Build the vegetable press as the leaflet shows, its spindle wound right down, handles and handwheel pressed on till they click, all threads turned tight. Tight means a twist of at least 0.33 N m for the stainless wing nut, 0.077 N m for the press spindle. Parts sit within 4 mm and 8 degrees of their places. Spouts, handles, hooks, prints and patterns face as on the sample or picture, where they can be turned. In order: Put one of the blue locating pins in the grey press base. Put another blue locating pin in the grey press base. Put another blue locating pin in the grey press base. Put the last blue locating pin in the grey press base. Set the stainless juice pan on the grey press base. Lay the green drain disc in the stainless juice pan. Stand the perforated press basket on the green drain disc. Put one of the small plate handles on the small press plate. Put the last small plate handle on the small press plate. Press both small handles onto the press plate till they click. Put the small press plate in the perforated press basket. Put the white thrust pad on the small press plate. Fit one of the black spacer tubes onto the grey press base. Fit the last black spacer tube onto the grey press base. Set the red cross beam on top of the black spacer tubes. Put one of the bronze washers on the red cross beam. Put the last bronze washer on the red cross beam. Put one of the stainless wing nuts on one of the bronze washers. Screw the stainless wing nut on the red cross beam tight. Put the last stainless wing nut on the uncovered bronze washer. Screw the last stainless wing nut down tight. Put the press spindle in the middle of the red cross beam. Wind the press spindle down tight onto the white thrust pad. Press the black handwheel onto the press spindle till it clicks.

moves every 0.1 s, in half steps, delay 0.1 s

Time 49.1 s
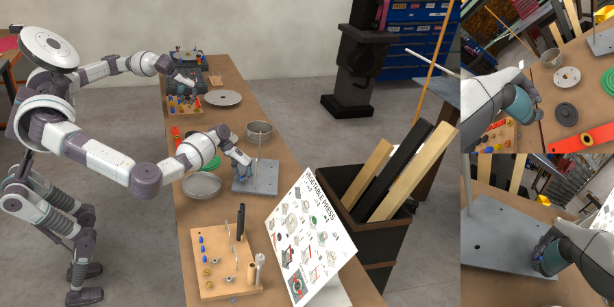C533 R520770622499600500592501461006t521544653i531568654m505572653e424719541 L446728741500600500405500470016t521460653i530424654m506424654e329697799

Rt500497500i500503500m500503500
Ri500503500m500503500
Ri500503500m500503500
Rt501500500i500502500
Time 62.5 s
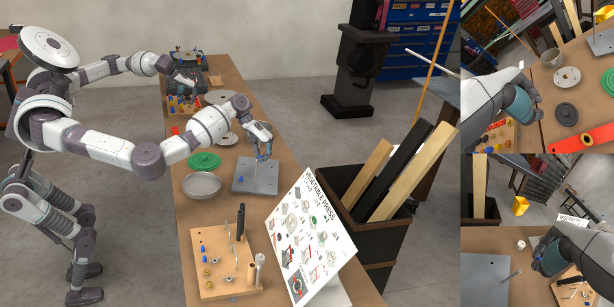C533 R541722598502600496582496443004t521545652i529568654m505569654e429697542 L446728741500600500405500470016t521460653i530424654m506423654e329697799

R560560568499506498500
R549578556500504497500
R540592545500502497500
R529604531500502497500
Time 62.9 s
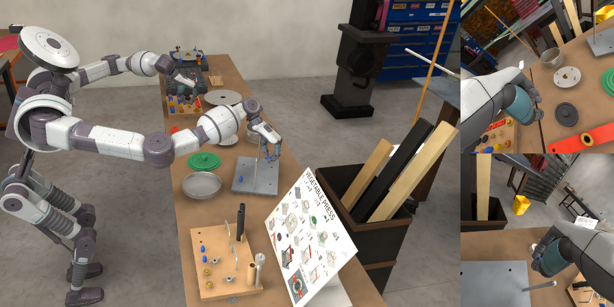C533 R553735612502600496580496440004t521545652i529568654m505569654e435699564 L446728741500600500405500470016t521460653i530424654m506423654e329697799

R521606519
R513606511e498542521
R506598505499500498500e496536515
R503574500
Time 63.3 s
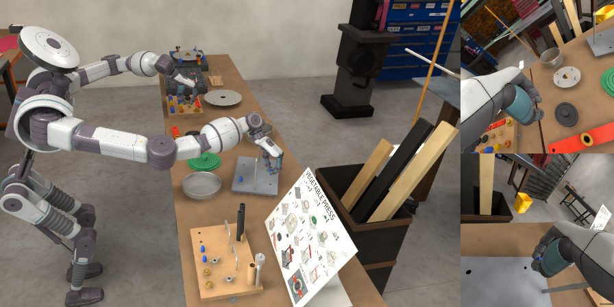C533 R557756617502600496579496439004t521545652i529568654m505569654e435707573 L446728741500600500405500470016t521460653i530424654m506423654e329697799

R500550500
R500526500
hold
hold
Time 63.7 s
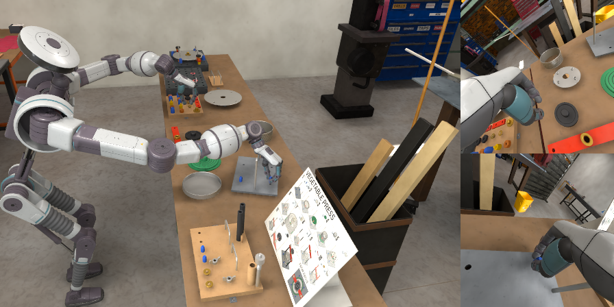C533 R557765617502600495579495439004t521545652i529568654m505569654e435712575 L446728741500600500405500470016t521460653i530424654m506423654e329697799

hold
R499506498500500497500
R499508498501500494500
R499508498
R502506499
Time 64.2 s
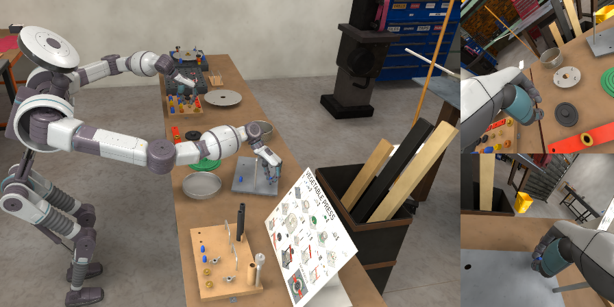C533 R557766617504600496579494439004t521545652i529568654m505569654e434713574 L446728741500600500405500470016t521460653i530424654m506423654e329697799

R500510500
R500516500
R500526500
R500540500
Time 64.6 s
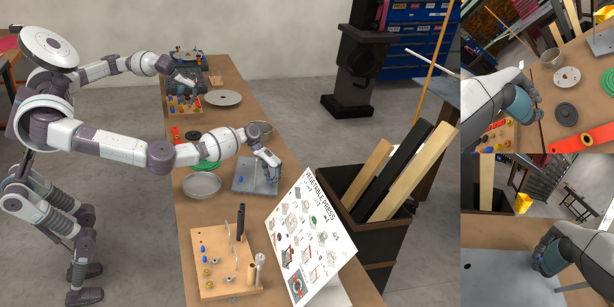C533 R557768616505600496579493439004t521545652i529568654m505569654e434714573 L446728741500600500405500470016t521460653i530424654m506423654e329697799

R500546500
R502548499
hold
R500544497
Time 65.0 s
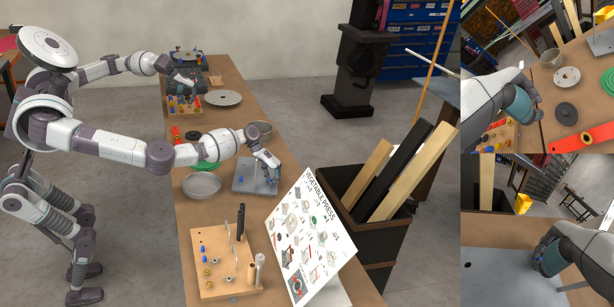C533 R557770617506600496579493439003t521545652i529567654m505569654e434715575 L445727741500600500405500470016t521460653i530424654m506423654e329697799

hold
hold
R502520499t502516495i500489496m501495498
R502504499t501505499i500496499m500498500
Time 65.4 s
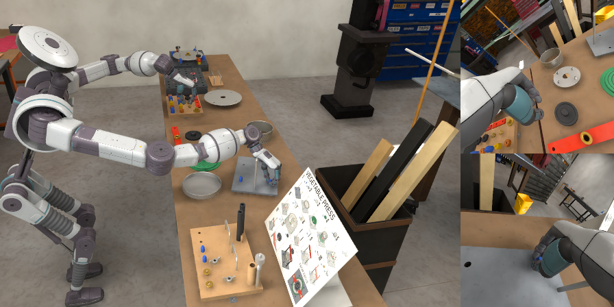C533 R557770617506600496579493439003t521545652i529567654m505569654e434715574 L445727741500600500405500470016t521460653i530424654m506423654e329697799

R502502499t500499500i499500500m500499500
R499502498i500501500m500500499
Rt500500499m500501499
Ri500501500m500501500
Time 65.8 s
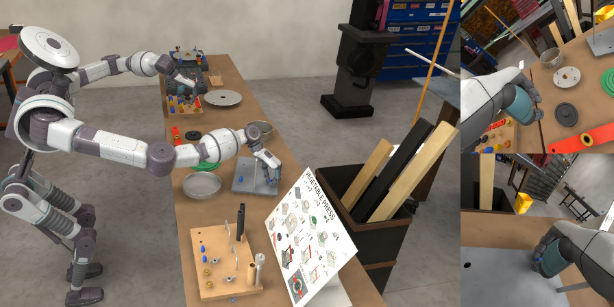C533 R557769616505600496579493439007t521542653i529569654m505569654e434715574 L446728741500600500405500470016t521460653i530424654m506423654e329697799

Rt500498500i500503500m500503500
Rt500493500i500510499m500509500
Rt500492501i500511500m501511500
Rt500495501i500509500m501507501
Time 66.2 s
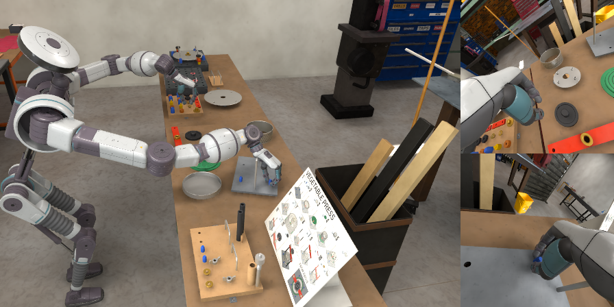C533 R557770616505600496579494439016t521539652i529575654m505576654e434715574 L446728741500600500405500470016t521460653i530424654m506423654e329697799

R500496500t500499501i500503501m500502501
R501480502t500502500i500499500e501484494
R501458502t500501500i500500501
R500430500
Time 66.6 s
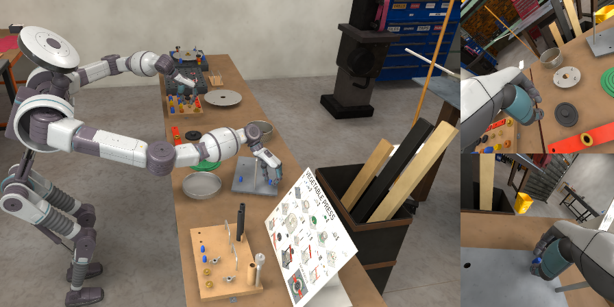C533 R557767616505600496579494439024t521536653i529580654m506580655e434714573 L446728741500600500405500470016t521460653i530424654m506423654e329697799

R498410497t500499500
R494396492
R492390489500498500500e504450475
R486390480e499450464
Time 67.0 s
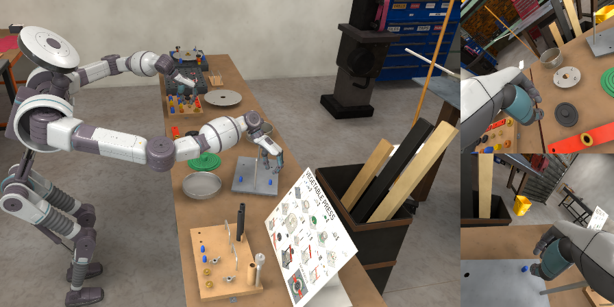C533 R556748615505600496579493439024t521536653i529581655m505580655e435707570 L446728741500600500405500470016t521460653i530424654m506423654e329697799

R478394469e495456455
R468402454501498502500e489464439
R457416440500496503500
R448434424500494503500
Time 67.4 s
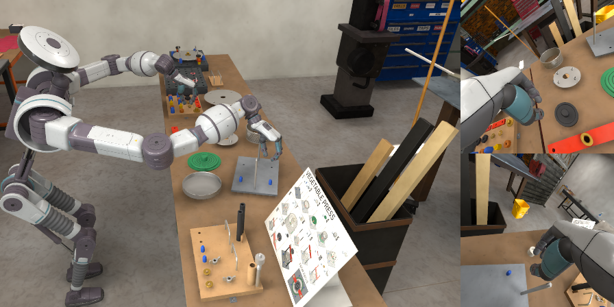C533 R551726608506600496580493440025t521536653i529581655m505580655e434698561 L446728741500600499405500470016t521460653i530424654m506423654e329697799

R441456417500494503500
R435476409501494502500
R434494407501494502500e446506386
R435508404500494503500e441504390
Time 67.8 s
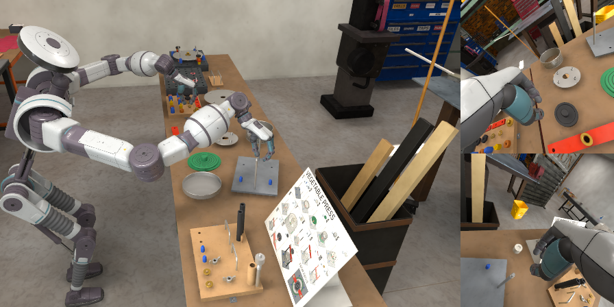C533 R538718590506600496583492444025t521536653i529581655m505580655e428697540 L446728741500600499405500470016t521460653i530424654m506423654e329697799

R433518405500494503500e436508396
R434524407501494504500e428510399
R434526407502494503500e423506402
R434530407500494503500e424502410
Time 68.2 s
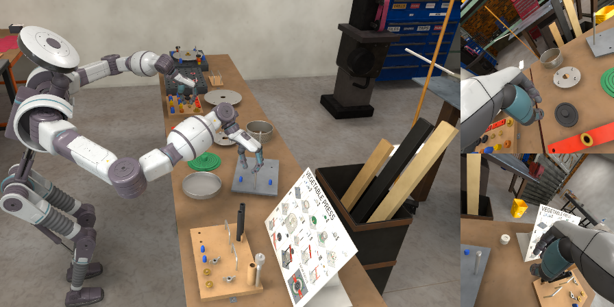C533 R525721570506600496585493448025t521536653i529581655m505580655e415698517 L446728741500600499405500470016t521460653i530424654m506423654e329697799

R434528407500494503500e419496413
R432530408501494502500
R434528410501494502500
R435528409501494502500
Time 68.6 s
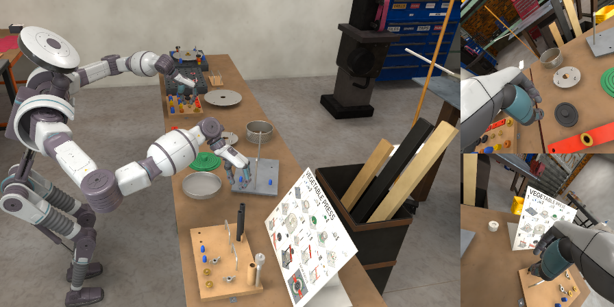C533 R511727551506600496587493452025t521536653i529581655m505580655e397698498 L446728741500600499405500470016t521460653i530424654m506423654e329697800

R435530409501494502500
R436534410501494502500
R436538413500494503500
R437544415500494503500
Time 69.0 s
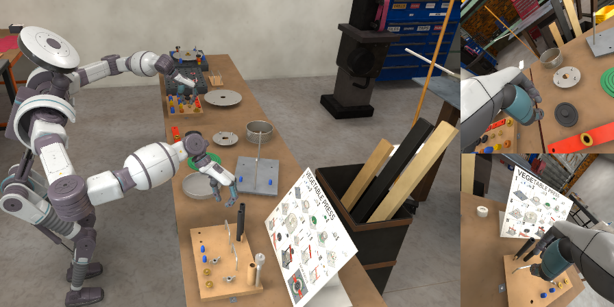C533 R498734532505600496590494456025t521536653i529581655m505580655e377693483 L446728741500600499405500470016t521460653i530424654m506423654e329697800

R440550415501494502500
R443560420501494502500
R449570428501496502500
R460580443500496500500
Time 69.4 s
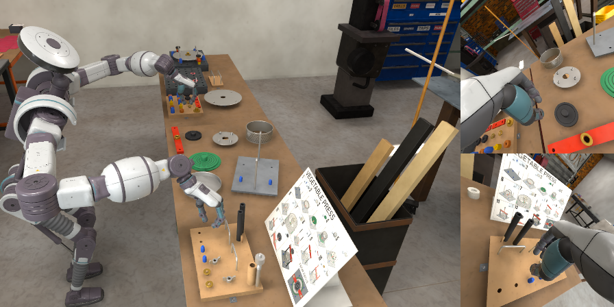C533 R486745515504600496591495460025t521536653i529581655m505580655e358685474 L446728741500600499405500470016t521460653i530424654m506423654e329697800

R471582459
R484568477
R493548490
R499524498
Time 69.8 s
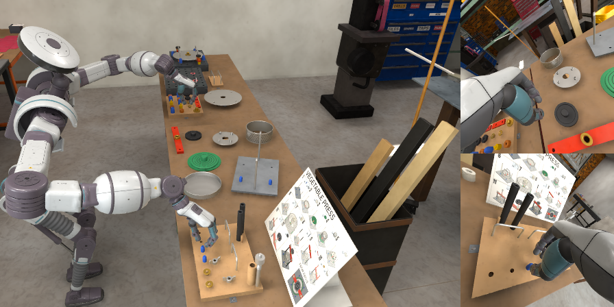C533 R481761507504600496592495461025t521536653i529581655m505580655e351681472 L446728741500600500405500470016t521460653i530424654m506423654e329697800

R500508500
hold
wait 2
R497514502
R495526503503498500500
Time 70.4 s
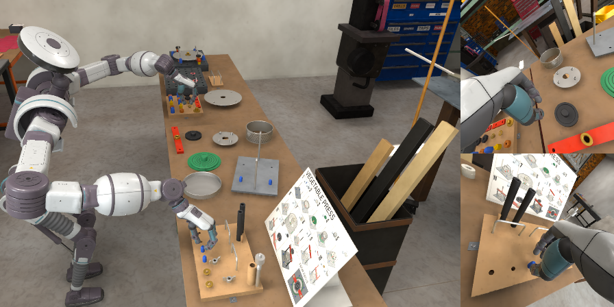C533 R480763507504600496592495461025t521536653i529581655m505580655e351681472 L446728741500600500405500470016t521460653i530424654m506423654e329697799

R495532503
R497526500500500500500t500501500i500496499m500498499
R500516500t500505500i500493499m500494499
R500506500m500495500
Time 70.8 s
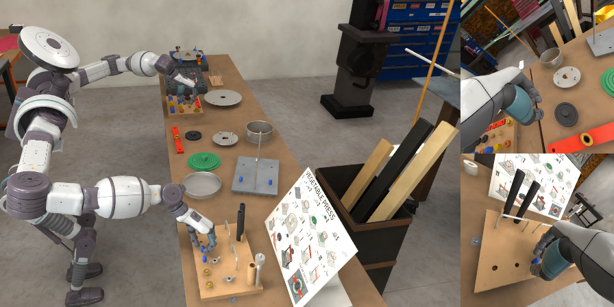C533 R480768508504600497592495462024t521536653i529580655m505580655e352682472 L446728741500600500405500470016t521460653i530424654m506423654e329697799

Ri500495500m500496500
R500500500t500504500i500496500m500496500
Rt500504500i500496500m500495500
Rt500504500i500495500
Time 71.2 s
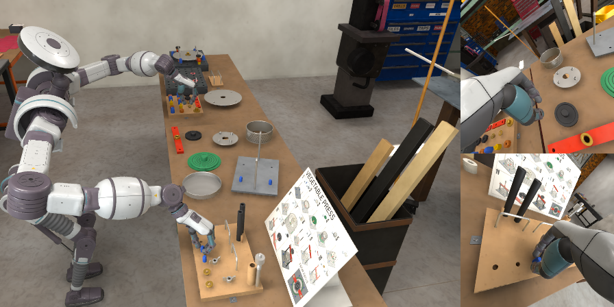C533 R480769508504600497592495462013t521541653i529573654m505574654e352682472 L446728741500600500405500470016t521460653i530424654m506423654e329697799

Rt500499500i501500500m500495500
Rm500498500
R500498500t501509498i500495498m501498499
R500484500t501517495i499490497m501497498
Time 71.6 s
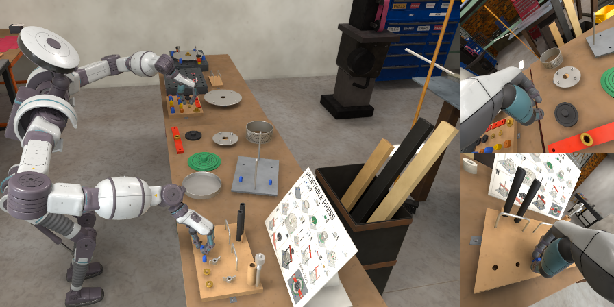C533 R480769508504600497592495462009t521541653i530571655m505569655e352682472 L446728741500600500405500470016t521460653i530424654m506423654e329697799

R501468502t501512497i499493498m500498499
R504450512t501512496i500492497m500496498e496504498
R509442530t501514496i500491497m500495498
R521446561t501515495i500490496m501495497
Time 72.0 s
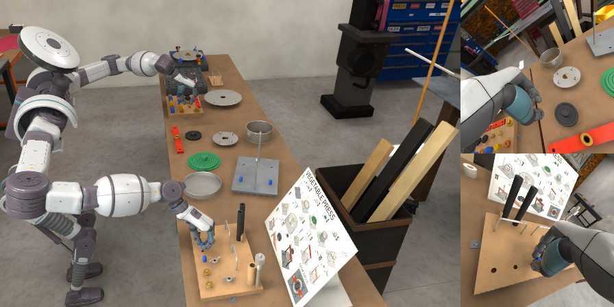C533 R480763508504600496592495461006t522544653i530570654m506570655e351682472 L446728741500600500405500470016t521460653i530424654m506423654e329697799

R527462586t501516495i499490496m501494497
R535478605t502517494i499489496m501493497
R537486608i499489496
R536494609t502520493i499487495
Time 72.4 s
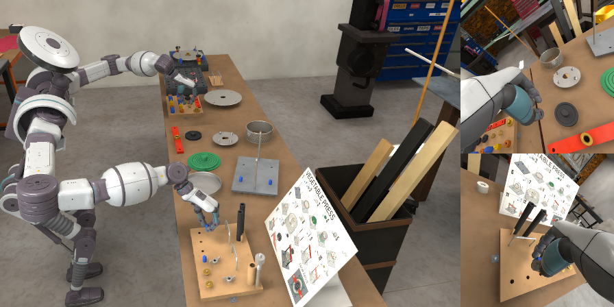C533 R485754524504600497592495462005t522545653i530569654m506570654e360687475 L446728741500600500405500470016t521460653i530424654m506423654e329697799

R534498611t502521493m500492497
R534502611t502522492i499486494m500492496
R536504609
R536506609e584536556
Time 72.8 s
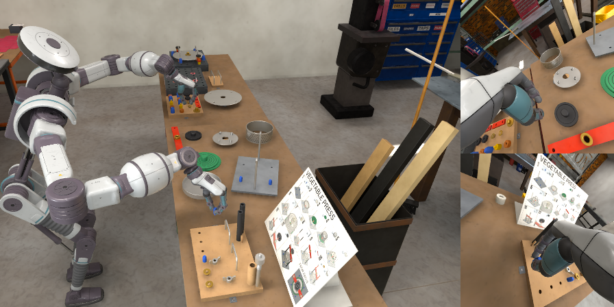C533 R491753547504600496592495462004t522545653i529569654m506570654e377696483 L446728741500600500405500470016t521460653i530424654m506423654e329697799

R536506609e582532560
R536506609e581532565
R536506609e576536569
R535506608e575530574
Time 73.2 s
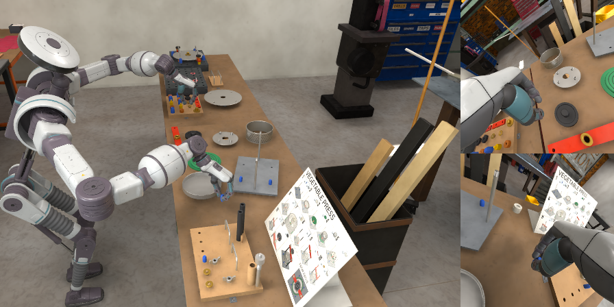C533 R499754570504600497592495462004t521545653i529569654m505569654e394704496 L446728741500600500405500470016t521460653i530424654m506423654e329697799

R534506611e573526578
R534508611e569522581
R536506609
R535504608
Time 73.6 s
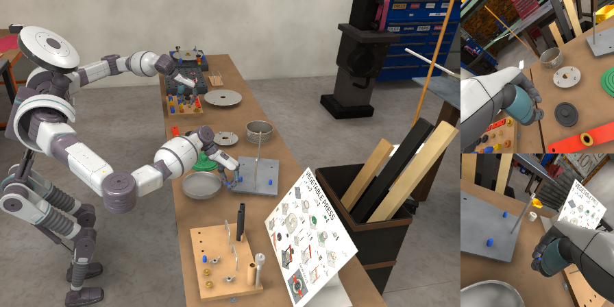C533 R505756594504600497592495462004t521545653i529569654m505569654e409710513 L446728741500600500405500470016t521460653i530424654m506423654e329697799

R535506608
R535508608
R536508609e549510597
R534510611e546504600
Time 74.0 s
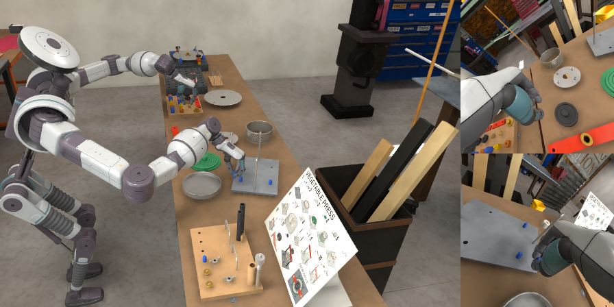C533 R513757616504600496592495461004t521545653i529569654m505569654e421714532 L446728741500600500405500470016t521460653i530424654m506423654e329697799

R535508608e540504602
R533512609e535506605
R534514606e531506606
R531520598e523506599
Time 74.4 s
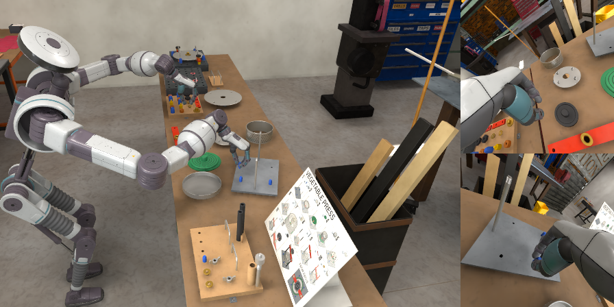C533 R520758639503600496592495461004t521545653i529569654m505569654e430715555 L446728741500600500405500470016t521460653i530424654m506423654e329697799

R527522584e517506586
R518524553
R507526524502500499500
R503516505
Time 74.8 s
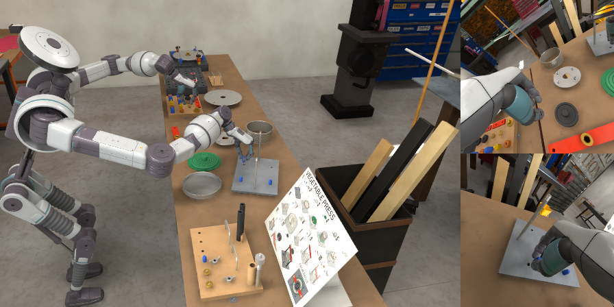C533 R525763657503600496592495462004t521545653i529569654m505569654e433716573 L446728741500600500405500470016t521460653i530424654m506423654e329697799

R502506499
hold
hold
hold
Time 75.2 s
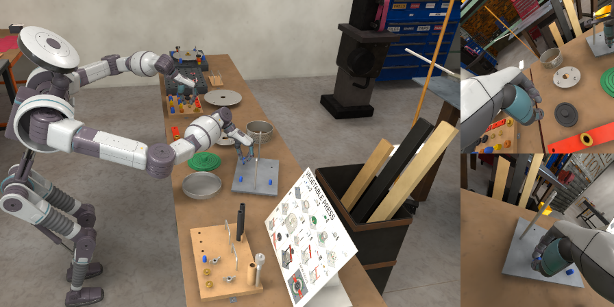C533 R525765658504600497592495461004t521545653i529569654m505569654e433717574 L446728741500600500405500470016t521460653i530424654m506423654e329697799

R500504500503500498500
R499506498
R499506498503500498500
R500504500
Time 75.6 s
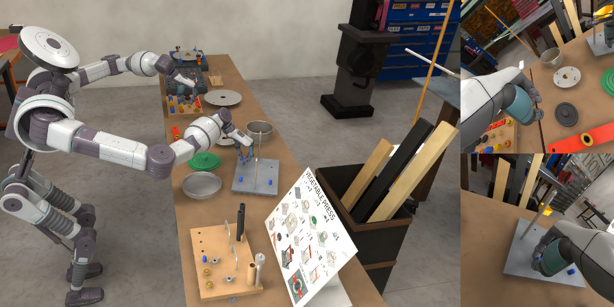C533 R525766658505600498592495461004t521545653i529569654m505569654e433718573 L446728741500600500405500470016t521460653i530424654m506423654e329697799

R500510500
R500518500t501521492
R500528500
R499540498
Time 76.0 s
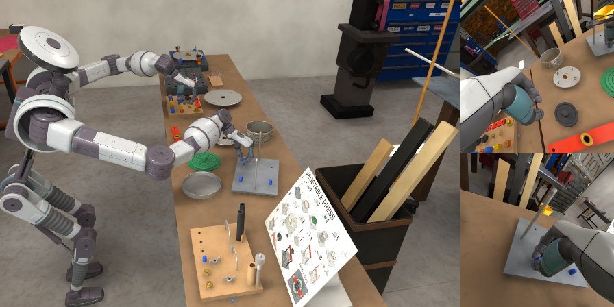C533 R525767658506600499592494461004t521545653i529569654m505569654e432719572 L446728741500600500405500470016t521460653i530424654m506423654e329697799

R500548500498500501500t503522492i500486495
R500554500
R501554502
R503552500
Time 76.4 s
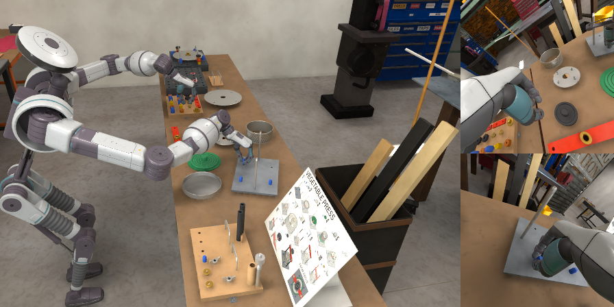C533 R525768658507600499592493461002t521547652i530568654m505571654e432720573 L445727741500600500405500470016t521460653i530424654m506423654e329697799

hold
hold
R504536502
R504520502e500500500
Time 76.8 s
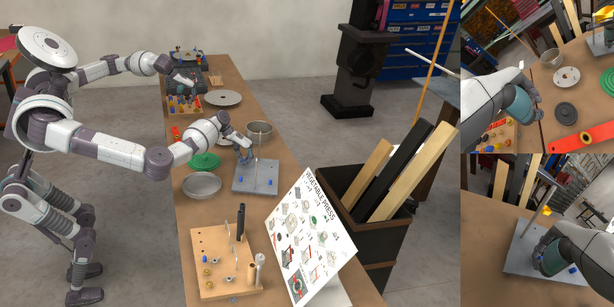C533 R525768658507600499592493461002t520548651i530567654m505572654e432720572 L445727741500600500405500470016t521460653i530424654m506423654e329697799

R504508502e502492499
R501498502e502490499
R498496501
hold
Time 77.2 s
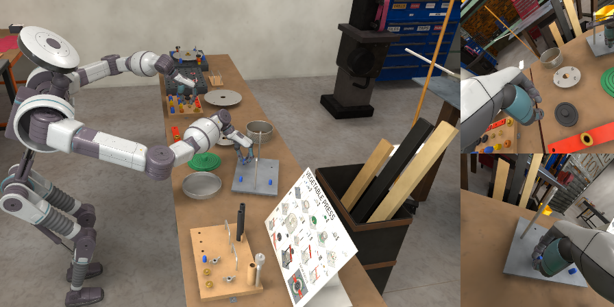C533 R525767658506600498592494461002t520548652i530568654m505572654e433719572 L446728741500600500405500470016t521460653i530424654m506423654e329697800

R500498500
hold
hold
hold
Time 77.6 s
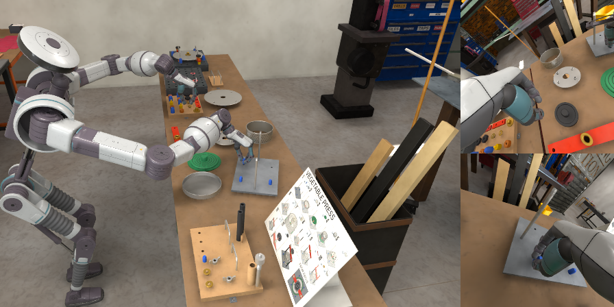C533 R525767658506600499592494461002t521548652i530568654m505572655e433718572 L446728741500600500405500470016t521460653i530424654m506423654e329697799

R498500501497500500500
R498500501493500500500
R500500503491500501500
R500500503491502501500
R500500503493502500500
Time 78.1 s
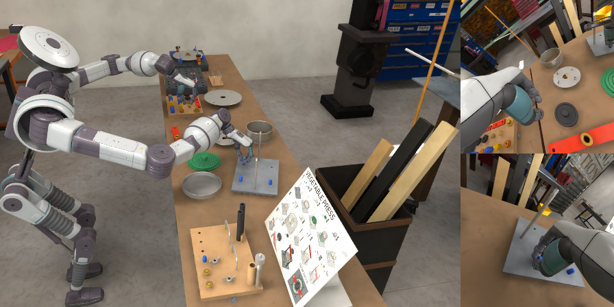C533 R525767658505600495592493462002t521548652i530568654m505572655e433718574 L446728741500600500405500470016t521460653i530424654m506423654e329697799

R500500503490500500500
R500500503490500500500
R498500504493500500500
hold
